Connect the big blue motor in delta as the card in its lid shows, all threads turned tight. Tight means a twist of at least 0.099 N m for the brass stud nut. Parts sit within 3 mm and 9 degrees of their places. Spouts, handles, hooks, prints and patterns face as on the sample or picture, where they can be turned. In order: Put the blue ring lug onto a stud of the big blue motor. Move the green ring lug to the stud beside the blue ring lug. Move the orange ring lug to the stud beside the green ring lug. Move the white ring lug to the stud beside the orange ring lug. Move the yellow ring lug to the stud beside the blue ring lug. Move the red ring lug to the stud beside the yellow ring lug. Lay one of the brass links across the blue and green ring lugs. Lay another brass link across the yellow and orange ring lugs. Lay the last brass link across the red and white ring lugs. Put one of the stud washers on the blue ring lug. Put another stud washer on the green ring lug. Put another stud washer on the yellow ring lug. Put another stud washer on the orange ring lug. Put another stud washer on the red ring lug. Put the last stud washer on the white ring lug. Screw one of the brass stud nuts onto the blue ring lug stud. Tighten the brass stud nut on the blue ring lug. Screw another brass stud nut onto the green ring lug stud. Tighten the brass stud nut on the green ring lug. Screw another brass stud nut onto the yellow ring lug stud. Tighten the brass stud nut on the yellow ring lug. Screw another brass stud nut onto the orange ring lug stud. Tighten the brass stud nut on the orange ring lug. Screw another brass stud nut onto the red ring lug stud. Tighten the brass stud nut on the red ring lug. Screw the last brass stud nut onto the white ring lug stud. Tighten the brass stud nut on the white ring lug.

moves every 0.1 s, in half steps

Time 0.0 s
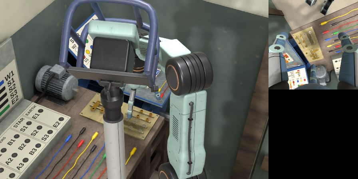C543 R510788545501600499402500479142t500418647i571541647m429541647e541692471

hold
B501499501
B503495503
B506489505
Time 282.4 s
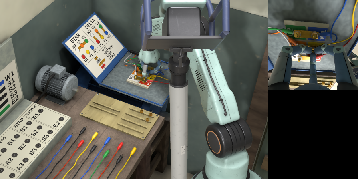C543 R525831634500600500560500420008t500488632i510506632m490506632e556725565

hold
hold
R500500500500496500500t500504497i496496497m506499497
R500500500500488500500t500501499i499499499m502500499
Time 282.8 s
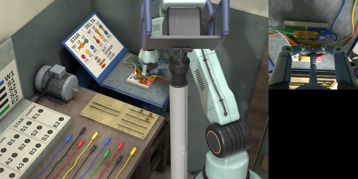C543 R525831634500600500560500420008t500488632i510506632m490506632e556725565

R500500500500468500500t500499500i501501500m499501500
R500500500500446500500t500496500i503502500m497502500
R500500500500424500500
R500500500500406500500m497501500
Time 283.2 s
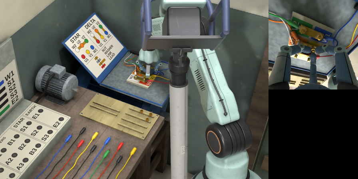C543 R525831634500600500586500449013t500485632i512508632m488507632e556725565

R500500500501398499500m498501500
R500500500501396499500i501500500
R500500500500398500500
R500502500500396500500
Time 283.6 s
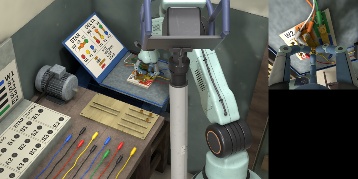C543 R525831634500600500597500525016t500484632i513508632m486508632e556725565

R500500500500396500500
R500500500500396500500
R500500500501398499500
R500500500501396499500
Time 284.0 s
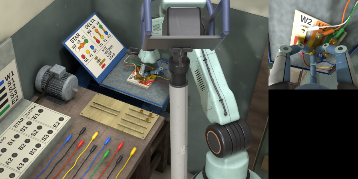C543 R525831634500600500550500587016t500484632i514508632m486508632e556725565

R500500500500398500500
R500500500500396500500
R500500500501396499500
R500500500501396499500
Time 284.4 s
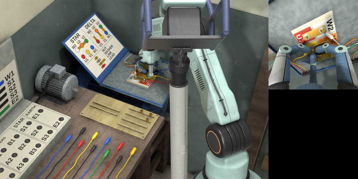C543 R525831634500600500474500597016t500484632i514508632m486508632e556725565

R500500500500396500500
R500500500499398499500
R500500500501398499500
R500500500501398499500
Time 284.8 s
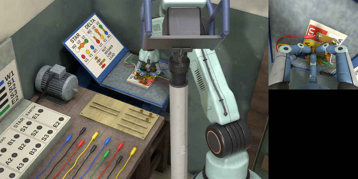C543 R525831634500600500413500550016t500484632i514508632m486508632e556725565

R500500500501396499500
R500500500500396500500
R500500500500396500500
R500500500501396499500
